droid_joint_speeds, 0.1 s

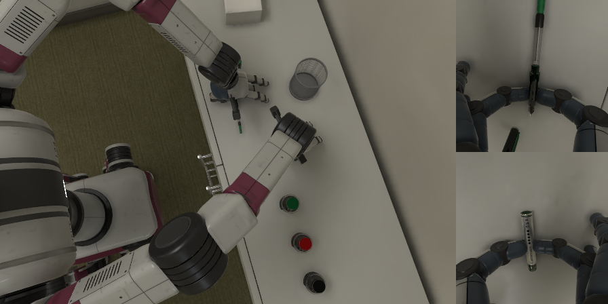R joints 120 -8 34 52 -38 -54 24, 719 -6 2, 16 4 -99, 95 25 17, 5, tips 0 -15 129, 23 77 145, 0 9 130, -23 77 145. L joints 140 12 24 98 -52 -33 40, 618 170 2, 17 -2 -98, -98 12 -17, 4, tips 0 13 128, 23 -81 143, 0 -9 131, -23 -89 140. Torso joints 153. Camera 505 -141 918, 5 18 -98, 96 -27 0

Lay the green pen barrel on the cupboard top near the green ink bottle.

[0.00, 0.00, 0.00, 0.00, 0.00, 0.00, 0.00, 1.00, 0.000, 0.000, 0.000, 0.000, 0.000, 0.000, 0.000, 0.000, 0.000, 0.000, 0.000, 0.000, 0.00, 0.00, 0.00, 0.00, 0.00, 0.00, 0.00, 1.00, 0.000, 0.000, 0.000, 0.000, 0.000, 0.000, 0.000, -0.011, 0.005, 0.000, 0.000, 0.000, 0.000]
